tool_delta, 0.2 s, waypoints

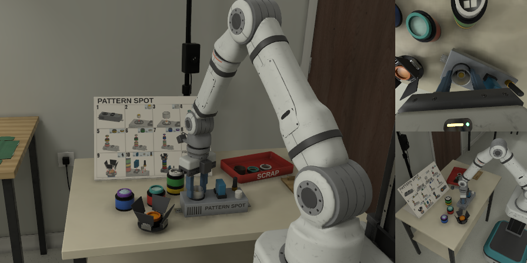R 19 601 1122, 0 100 0, 74 0 67, 43. Base. Camera 666, 1 34 94, 100 -4 0

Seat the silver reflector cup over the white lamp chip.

R500500501500500500527 B500500500
